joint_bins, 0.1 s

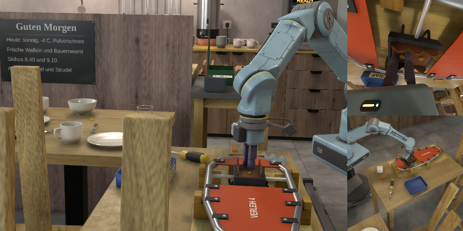R joints -26 52 11 72 -29 67 17, 601 333 74, 1 0 -100, -6 100 0, 15. Torso joints 485. Base. Camera 1077 1418 445, -25 -95 -21, -97 25 2

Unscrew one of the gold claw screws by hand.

122 127 117 128 138 128 166 53 128 128 128 128
